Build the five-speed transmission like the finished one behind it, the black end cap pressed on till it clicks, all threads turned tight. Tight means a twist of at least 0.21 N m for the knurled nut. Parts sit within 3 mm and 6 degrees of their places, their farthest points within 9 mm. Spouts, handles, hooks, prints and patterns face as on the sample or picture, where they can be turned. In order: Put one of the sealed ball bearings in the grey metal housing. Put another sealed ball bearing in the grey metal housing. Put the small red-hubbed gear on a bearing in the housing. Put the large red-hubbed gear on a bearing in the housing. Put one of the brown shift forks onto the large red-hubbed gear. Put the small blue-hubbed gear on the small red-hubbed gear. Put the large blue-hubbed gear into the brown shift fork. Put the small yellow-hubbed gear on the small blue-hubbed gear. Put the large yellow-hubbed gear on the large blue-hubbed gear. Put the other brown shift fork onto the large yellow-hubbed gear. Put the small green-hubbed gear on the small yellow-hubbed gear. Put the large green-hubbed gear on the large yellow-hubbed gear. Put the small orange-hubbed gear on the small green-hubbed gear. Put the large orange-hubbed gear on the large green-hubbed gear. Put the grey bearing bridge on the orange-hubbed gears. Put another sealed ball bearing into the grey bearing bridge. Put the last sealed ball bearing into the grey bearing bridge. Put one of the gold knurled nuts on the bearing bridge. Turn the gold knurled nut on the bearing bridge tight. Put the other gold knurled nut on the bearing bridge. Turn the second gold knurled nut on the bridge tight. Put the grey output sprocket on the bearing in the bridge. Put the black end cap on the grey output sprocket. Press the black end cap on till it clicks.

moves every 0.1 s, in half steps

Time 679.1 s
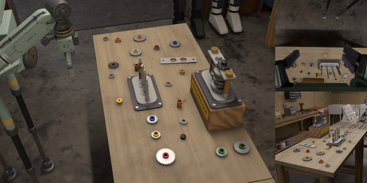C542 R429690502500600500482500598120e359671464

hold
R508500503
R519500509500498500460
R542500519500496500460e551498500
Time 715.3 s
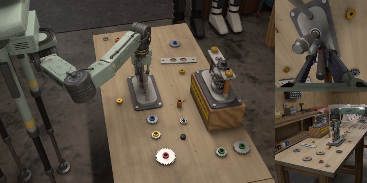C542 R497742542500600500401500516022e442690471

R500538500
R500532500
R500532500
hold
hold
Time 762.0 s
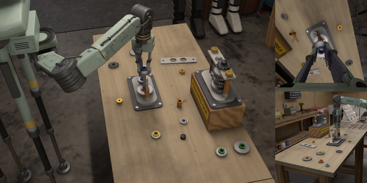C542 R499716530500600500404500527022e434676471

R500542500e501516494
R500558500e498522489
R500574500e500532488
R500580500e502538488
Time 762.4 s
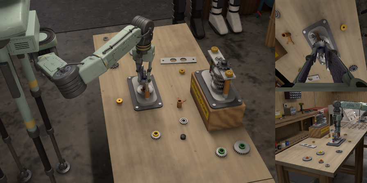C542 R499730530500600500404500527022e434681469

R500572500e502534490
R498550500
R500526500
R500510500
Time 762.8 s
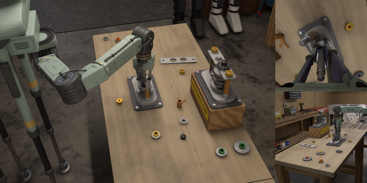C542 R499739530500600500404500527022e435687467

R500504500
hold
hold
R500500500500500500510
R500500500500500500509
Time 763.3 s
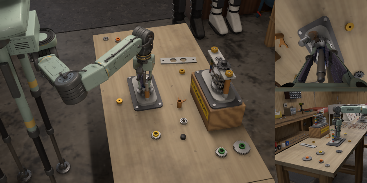C542 R499739530500600500404500527026e435687467

hold
hold
R500494500
R500484500
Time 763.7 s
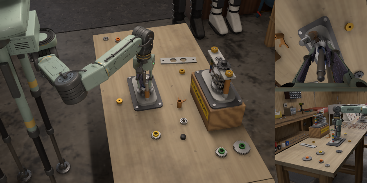C542 R499739530500600500404500527032e435687467

R500462500
R500438500e498466510
R500418500e498456514
R500408500e499456516
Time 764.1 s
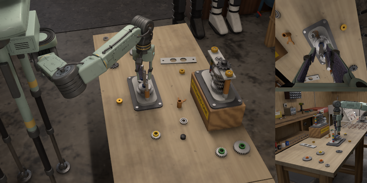C542 R499725530500600500404500527032e434681469

R498418498e500464514
R496438489e493472507
R493458470500500502511
R487476441500502502500
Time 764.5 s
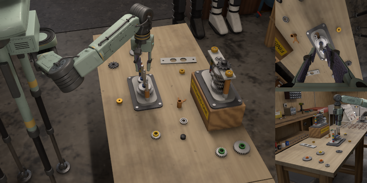C542 R498713525500600500404500527034e432675470

R485492417500502500500e452510472
R488502401500504500500e444514469
R494512398e452522472
R502522397500504500500e451510478
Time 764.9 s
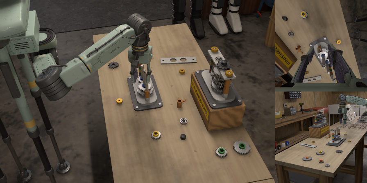C542 R496714505500600501404500529043e422679464

R510532398498504500500e456494487
R518536404498504500500e471504489
R523544408498504500500e488524488
R530552412e502532490
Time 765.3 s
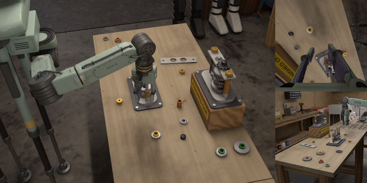C542 R500722485500600500405500532043e416681461

R535560419498504500500e509532493
R538568427e515538494
R534574441500504500500e515540494
R525576459e513536496
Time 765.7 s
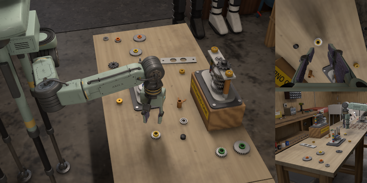C542 R507736470499600501406499534043e418688459

R518568475498502498500e509534495
R510548489
R505524497
R502510500
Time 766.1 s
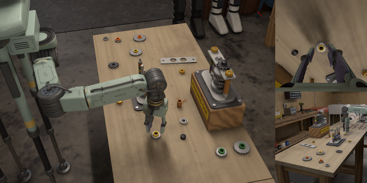C542 R509745468500600500406500535043e419694459

hold
hold
hold
R500504502
R499512504
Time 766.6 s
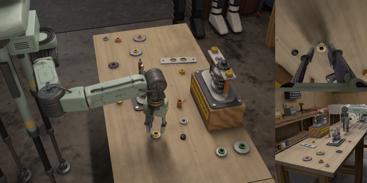C542 R509745468500600500406500535043e419694459

R499524506
R499530504
R500526502
R500518500
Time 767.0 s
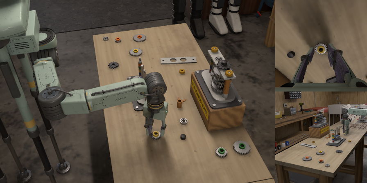C542 R509751469500600500406500535043e419697458

R500508500
hold
hold
R500500500500500500470
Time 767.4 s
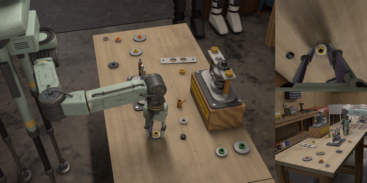C542 R509752469500600500406500535043e419698458

hold
hold
hold
hold
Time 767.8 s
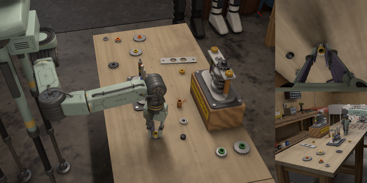C542 R509752469500600500406500535023e419698458

hold
hold
hold
R500492500
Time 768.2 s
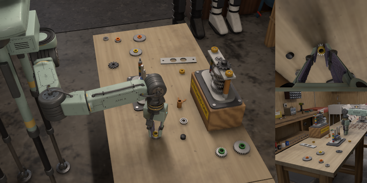C542 R509752469500600500406500535022e419698458

R500480500
R499458506e501472504
R498432514e503456509
R495412530e504450511
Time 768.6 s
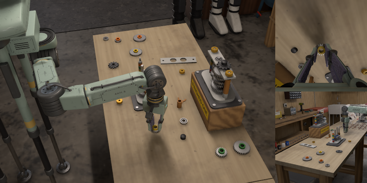C542 R508741471500600500406500535022e419693459

R492406547e506454511
R490410563e508454513
R488418575e510456516
R486428585e513458518
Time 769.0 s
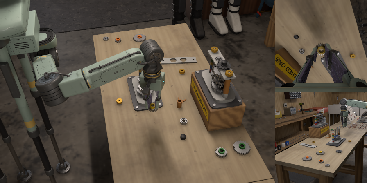C542 R506723485500600499406501535022e421683462

R485434595e517458521
R484442599e519462521
R486454599e523468522
R485462605e526468525
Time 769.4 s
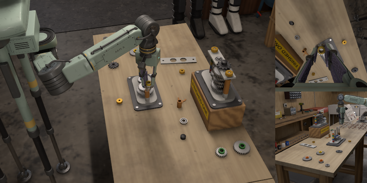C542 R503711506500600499406501535022e424675466

R483470609e528470527
R483480609e528474527
R484490613e536478530
R485504603e536482530
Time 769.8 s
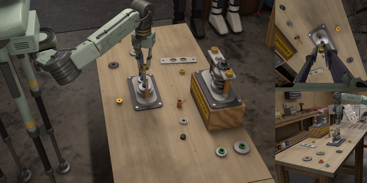C542 R499708529500600499406501535022e431669472

R484520597e536490528
R488528575e529498521
R493528545e523512508
R497520518e516522499
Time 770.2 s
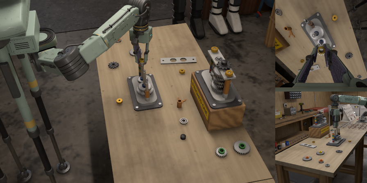C542 R497713542500600499406500535022e437668477

R499510504
hold
hold
R500504498500496500500
R502510498500492500500
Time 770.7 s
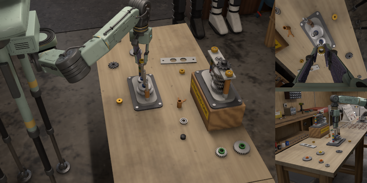C542 R497714542500600500406500534022e438670476

R502518500500492500500
R500526500
R500542500
R500558498e504524490
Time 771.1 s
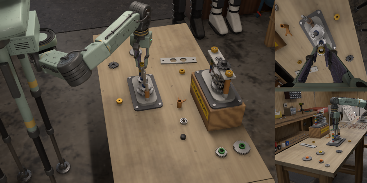C542 R497720542500600500405500530022e439674475

R500566500e502526488
R500566500e504526490
R500550500e503522492
R500530500e503514496
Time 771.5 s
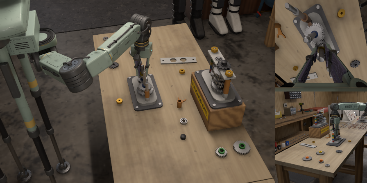C542 R497733542500600500405500530022e440679473

R500510500e500506498
R500502500
hold
hold
R500500500500500500510
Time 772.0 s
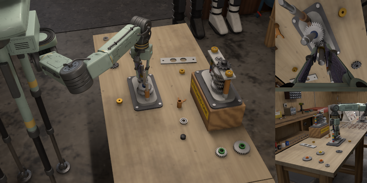C542 R497735542500600500405500530022e440680473

R500500500500500500509
hold
hold
hold
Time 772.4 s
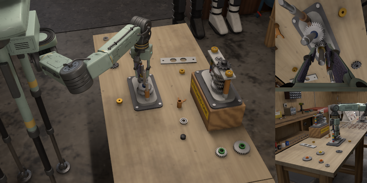C542 R497735542500600500405500530031e440680473

hold
R500494500
R500484500
R500462500
R500438500e494470509
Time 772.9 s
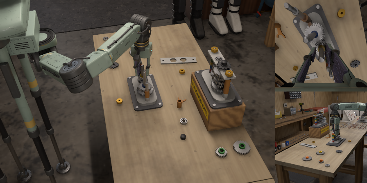C542 R497731542500600500405500530031e440679473

R500426500e494464511
R500430500e496466514
R494446515
R482462536
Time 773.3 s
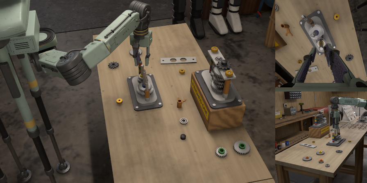C542 R497717543500600500405500530031e439672476

R470482560500500500511
R463494581e535494532
R462504595500502502500e552506541
R468512600e555500549
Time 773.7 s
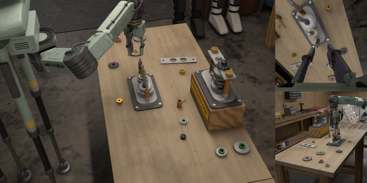C542 R490715559500600499405500531042e446670482

R474518601502502500500e560508554
R478522602e567520561
R486528599502502500500
R494532600
